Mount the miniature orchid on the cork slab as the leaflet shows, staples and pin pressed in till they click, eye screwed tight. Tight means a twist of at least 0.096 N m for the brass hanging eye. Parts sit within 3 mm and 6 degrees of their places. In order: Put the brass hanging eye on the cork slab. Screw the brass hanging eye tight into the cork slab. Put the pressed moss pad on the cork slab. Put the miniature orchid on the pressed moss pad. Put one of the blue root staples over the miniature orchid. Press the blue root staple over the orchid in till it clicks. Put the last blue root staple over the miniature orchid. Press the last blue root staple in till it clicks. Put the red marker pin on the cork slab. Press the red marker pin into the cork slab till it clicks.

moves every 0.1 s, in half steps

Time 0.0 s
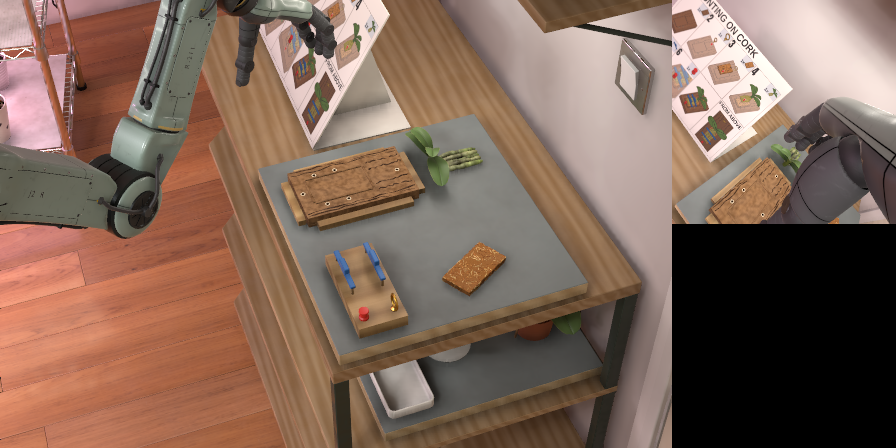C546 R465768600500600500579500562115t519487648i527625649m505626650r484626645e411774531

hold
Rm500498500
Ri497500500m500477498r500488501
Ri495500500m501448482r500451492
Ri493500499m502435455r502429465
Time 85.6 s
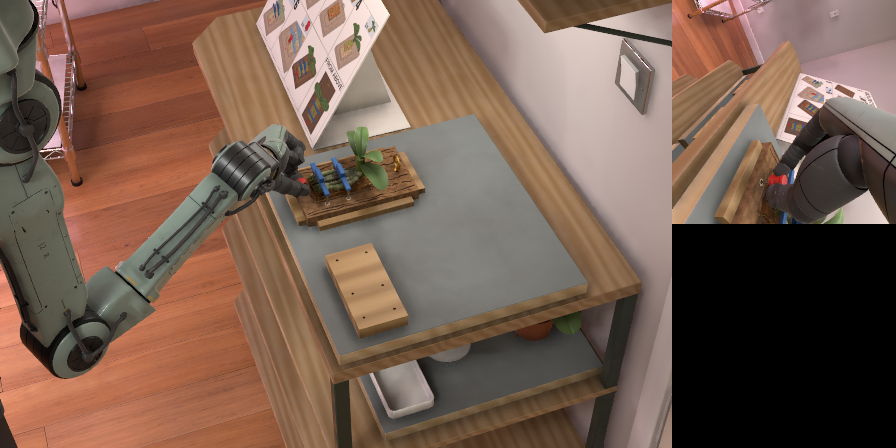C546 R470826592554580526468491594001t520540648i522568650m508552581r486550572e392803493

R500510500
R500508500
hold
hold
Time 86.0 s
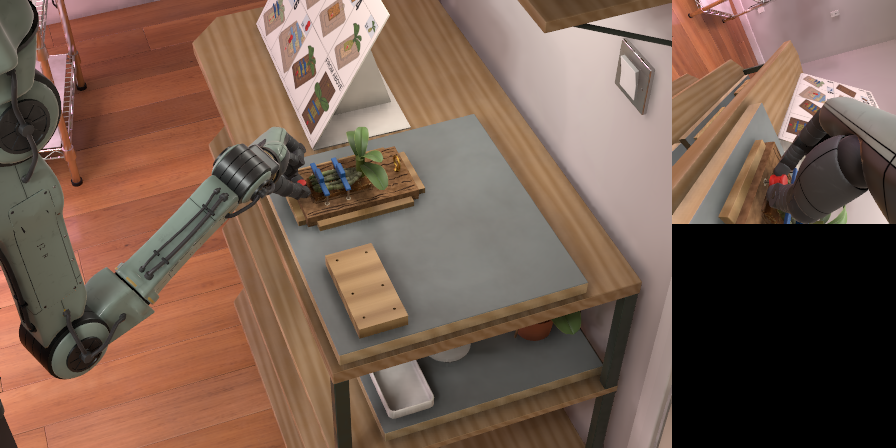C546 R470827592554580526468491594001t519540648i522568650m508552581r486550572e392803493

R498506499
R498510499t502505499i501496499
R498512499i501495499r500500499
R498512499t502506499m500501499
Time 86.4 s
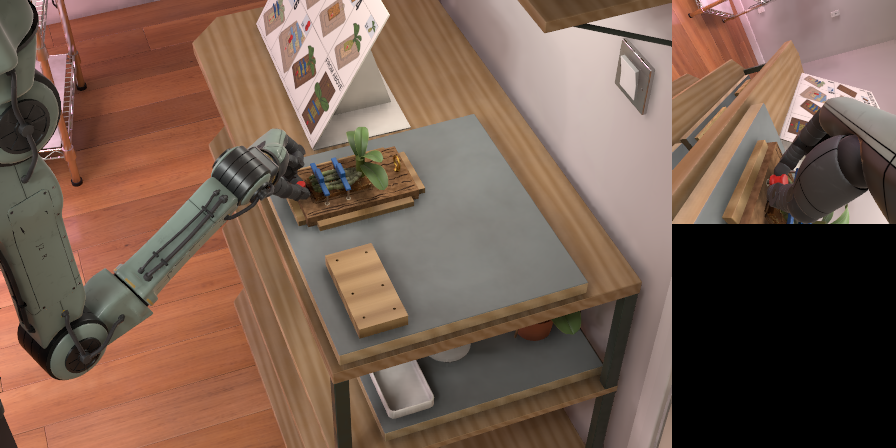C546 R469828592554580526468491594000t519541648i522569650m508552581r486550572e392803492

Ri501493498m500501498r500500498
Rt502505499m500501497
Rr500500498
Ri501494498
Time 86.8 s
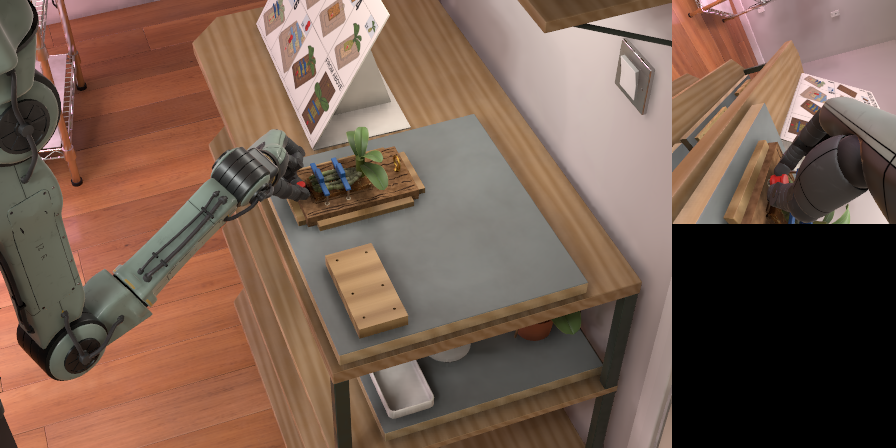C546 R469829592554580526468490594000t519541648i522568650m508554578r487550570e392803492

Rt502504499i501495499
R501504498498500503500t501501500i500499500r500500501
R501500498t500499500i500501500m500500501
hold
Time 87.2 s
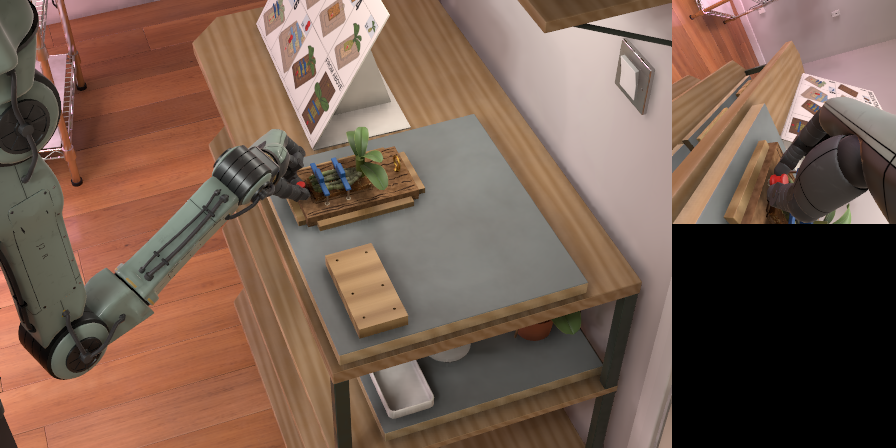C546 R469829592553581526468491594002t519541649i522570651m508554579r487550570e392803493

R502498501t500499500
R500488500t500499500i500501500
R500478500499500497500t500496500i499503500
R501470496495500497500t500494500i499507500m500500502r500499503
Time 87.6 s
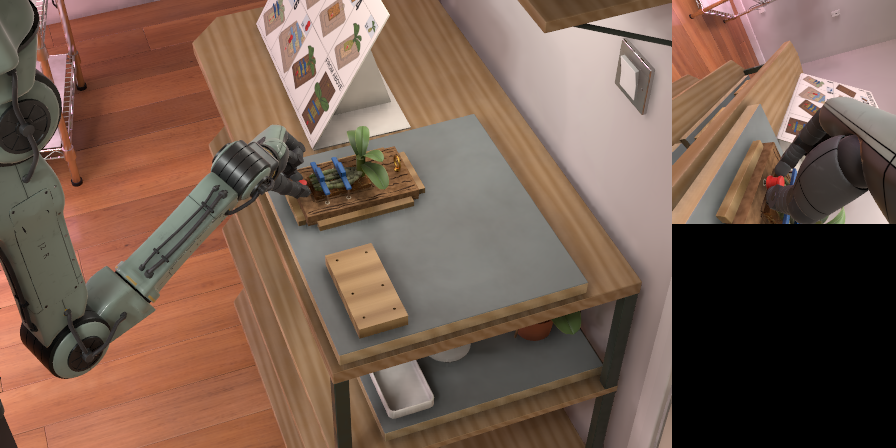C546 R469825592554581525468492595006t519538649i521572651m508554579r487550571e392803493

R502470489491500499500t500494500i499507499r500498506
R506482480488500499500t500498500i499504500m500497506r500499506
R509494472488500499500t501502500i500501500m500498505r500499505
R505500482i500499500m500499505r500500503
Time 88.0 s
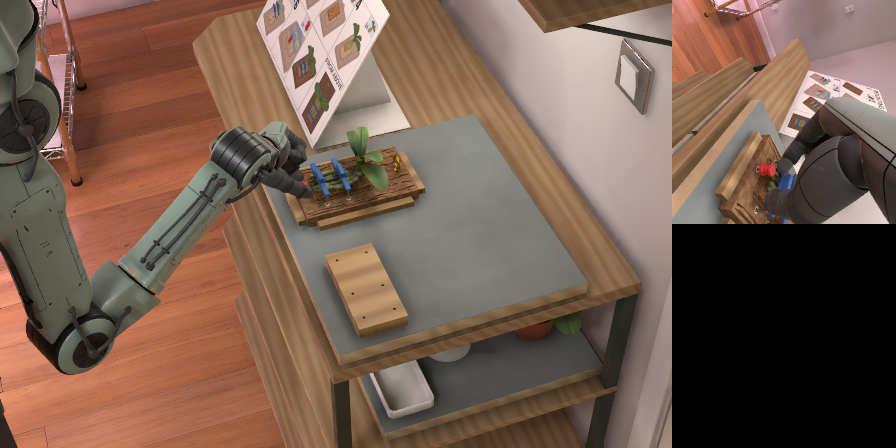C546 R471822587554582519468499595010t519535649i521577650m508551585r487549578e394803495

Rt500502500m500500503r500500503
Rm500500503
R500500500m500501503r500500501
hold
R504502498498502499500
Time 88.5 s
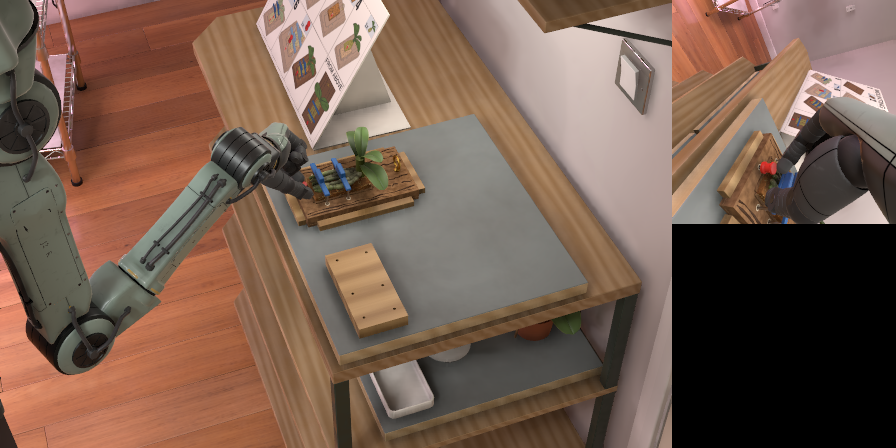C546 R471822587554582519468499595009t519536649i521576650m508552589r487549580e394803495

R505506496
R501506498
R500504500
R499504502
